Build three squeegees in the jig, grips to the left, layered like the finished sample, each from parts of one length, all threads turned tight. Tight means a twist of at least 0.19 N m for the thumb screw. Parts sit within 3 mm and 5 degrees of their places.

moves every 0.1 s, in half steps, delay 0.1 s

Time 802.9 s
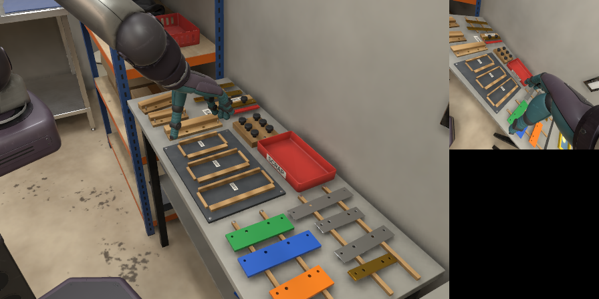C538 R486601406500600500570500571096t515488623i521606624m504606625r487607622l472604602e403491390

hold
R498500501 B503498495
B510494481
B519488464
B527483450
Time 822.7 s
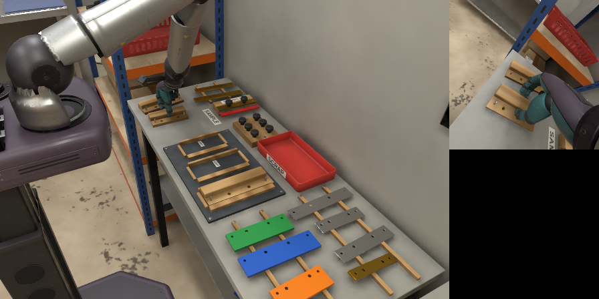C538 R450666525500600500457500590037t515521625i524573625m507573625r490540566l479540560e484544453

R499500498t500500499m500495500
Rt500499500i500496500m500495500
Rt500502500i499500500m500499500
Rt501512498i499497499m499498499r500500499l500500499
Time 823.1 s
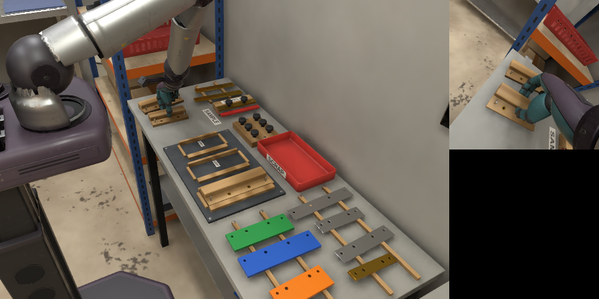C538 R450667525500600500458500591032t515522624i524569625m507568626r490540566l479540560e485545452

Rt502520495i499493498m499494497r500500497l500500497
Rt502523493i499490497m499491496
Rm500490496r500500497
Ri499489497m500489496r500500497l501500498
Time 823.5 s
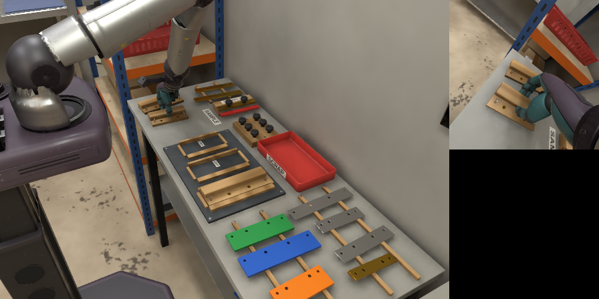C538 R450667525500600500458500591028t515526624i523569625m506569625r490540563l479540557e485545452

Rt501520494l501501498
Rr500500497l501501498
R499498496r500500497l500500498
R498498494
Rr500501497l500500498
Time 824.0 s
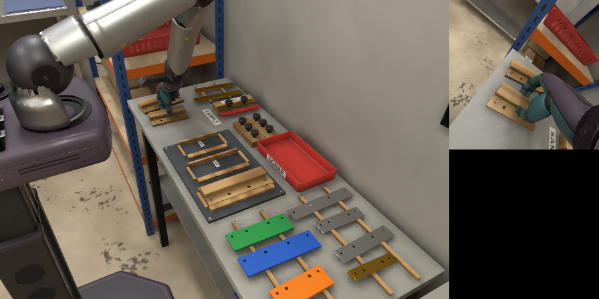C538 R450667525500600500458500591028t515526624i524568625m506568625r490540560l479540554e485545452

hold
hold
R501474494r499501499l500501499
R507452488
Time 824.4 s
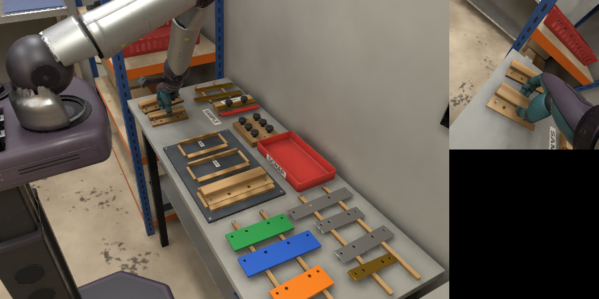C538 R450667525500600500458500591028t515526624i524568625m506568625r490541557l479540552e485545452

R523430469
R539424446500498500500r500501499l500501499e484418446
R559440421e496432428
R569464405e508456416
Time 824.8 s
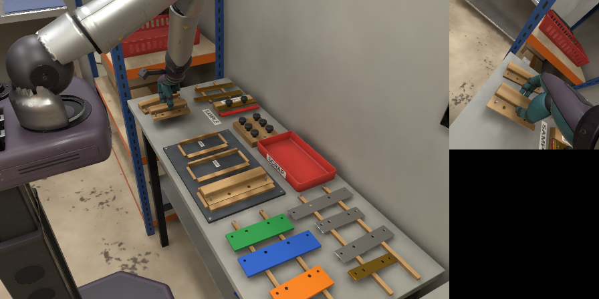C538 R454657521500600500457500590028t515526624i524568625m506568625r490542557l478542552e483534446

R575486396498498501500e519476411
R579496394e519486411
R579500394500496500500e515488416
R577504395
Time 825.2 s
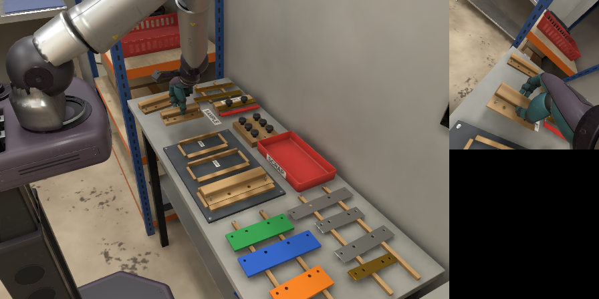C538 R467652503500600500456500590028t515526624i524568625m506568625r490542556l478542551e486528430

R569512405
R559522419498498501500
R539534443
R523538466
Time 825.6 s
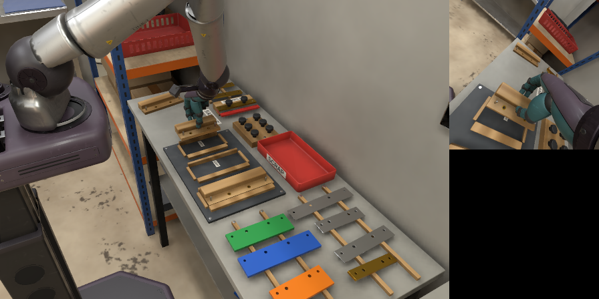C538 R479655486500600500455500589028t515526624i524568625m506568625r490542556l478542551e488528417

R509528485
hold
hold
hold
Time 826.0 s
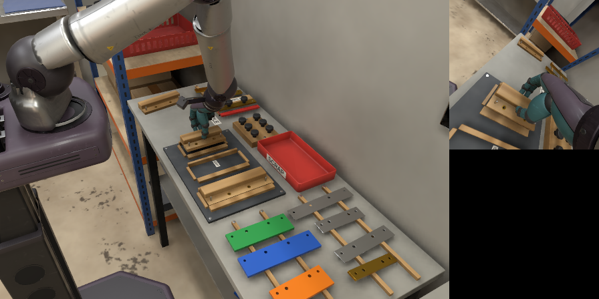C538 R483660482499600500455500589028t515526624i524568625m506568625r490542556l478542551e491533415

R499498498
hold
R499500498
R500506500502502499500
R501508502
R500508500
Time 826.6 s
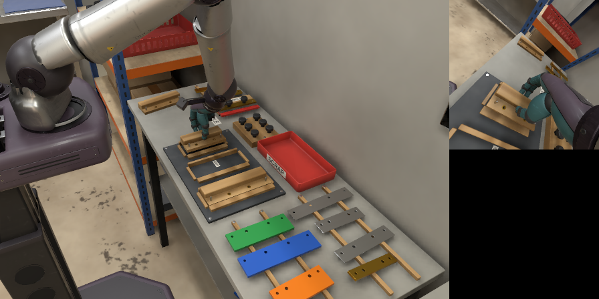C538 R483661482500600500455500589028t515526624i524568625m506568625r490542556l478542551e491533415

R498504501
R497502502
R494502502502500496500
R494504499503500493500
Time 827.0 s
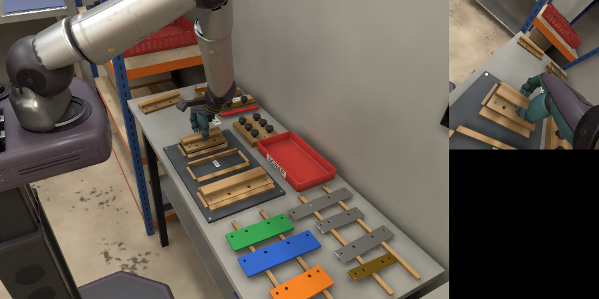C538 R483662483500600500455500589028t515526624i524568625m506568625r490542556l478542551e492535414

R495506496505500492500
R497504495
R495502496502500496500
R493500497
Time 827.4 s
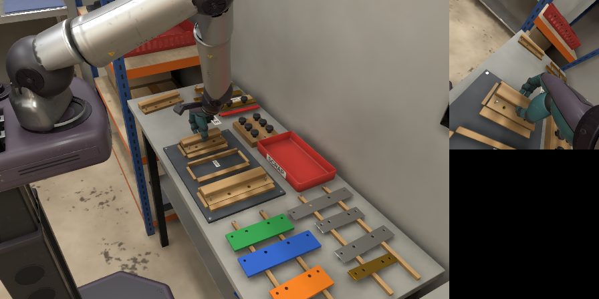C538 R482663483504600502455500589028t515526624i524568625m506568625r490542556l478542551e493537412

R495500496500500500500
R499504498498500504500
R502506499497500507500
R503508501495500508500
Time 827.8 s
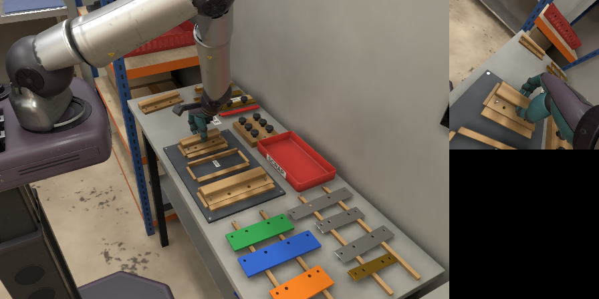C538 R482663482503600502455500589028t515526624i524568625m506568625r490542556l478542551e493537411

R503506501497500507500t501510498i499495499m500495499
R500504500t501500500i500499500m500499500
Rt500498500i500502500m500502500
Rt500497500i500504500m500505500
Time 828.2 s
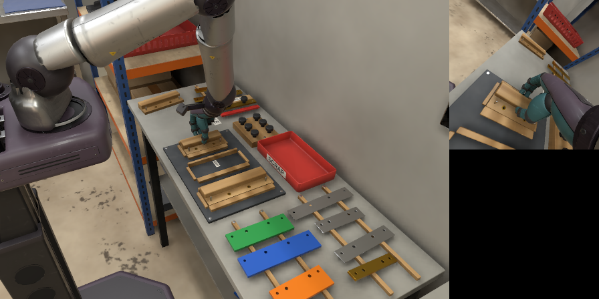C538 R482665483500600501455499589030t515524624i524569625m507569625r490542556l478542551e493538414

Rt500495500i500507500m500507500r500499502l500499501
Rt500495500i500508500m500507500r500497503l501498505
Ri500507500m500506500r500498506l500499503
Ri500502501m500504501r500499504l501498506
